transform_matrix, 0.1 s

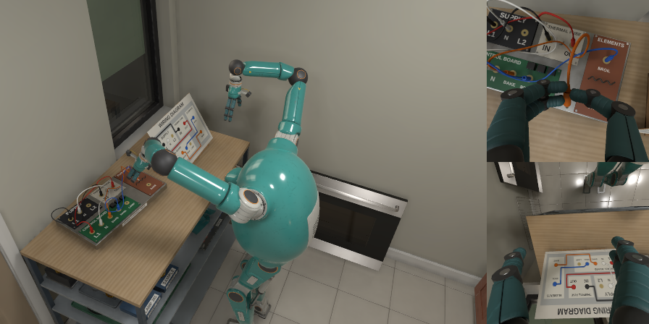R 319 -355 329, 0 0 -100, 0 100 0, 126, tips 0 -75 146, 12 74 147, -12 74 147. L 607 113 153, 46 8 -88, 8 -100 -5, 4, tips 0 11 129, 12 -9 130, -12 -11 131. Base. Camera -281 1179 1386, 25 -72 -64, -92 -38 7
right matrix: -1.000 0.000 0.001 0.319 0.000 1.000 -0.001 -0.355 -0.001 -0.001 -1.000 0.329; gripper: 0.126; thumb: 0.000 -0.075 0.146; index: 0.012 0.074 0.147; middle: -0.012 0.074 0.147
left matrix: 0.883 0.076 0.464 0.607 0.046 -0.996 0.076 0.113 0.468 -0.046 -0.883 0.153; gripper: 0.004; thumb: 0.000 0.011 0.129; index: 0.012 -0.009 0.130; middle: -0.012 -0.011 0.131
base: 0.000 0.000 0.000

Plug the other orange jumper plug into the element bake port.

right matrix: -1.000 0.000 0.002 0.319 0.000 1.000 0.000 -0.355 -0.002 0.000 -1.000 0.329
left matrix: 0.771 0.221 0.597 0.626 0.156 -0.975 0.160 0.065 0.618 -0.030 -0.786 0.158; gripper: 0.000; thumb: 0.000 -0.003 0.120; index: 0.012 0.001 0.124; middle: -0.012 0.002 0.124
